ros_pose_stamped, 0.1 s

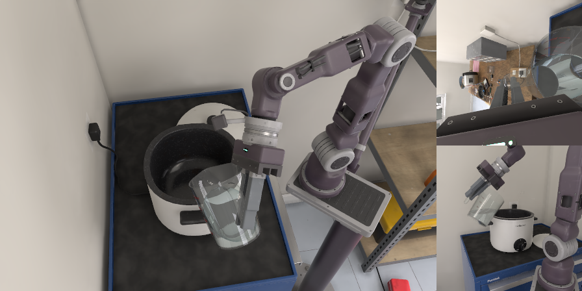R 150 365 303, -29 69 -67, 69 -33 -64, 10. Camera 5 650 932, 36 -50 -79, -81 -59 0
pose: {position: {x: 0.1502, y: 0.3649, z: 0.3032}, orientation: {x: -0.814, y: -0.411, z: -0.027, w: 0.408}}
gripper: {position: 0.0098}

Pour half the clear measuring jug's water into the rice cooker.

pose: {position: {x: 0.1504, y: 0.3646, z: 0.3042}, orientation: {x: -0.815, y: -0.413, z: -0.030, w: 0.406}}
gripper: {position: 0.0003}
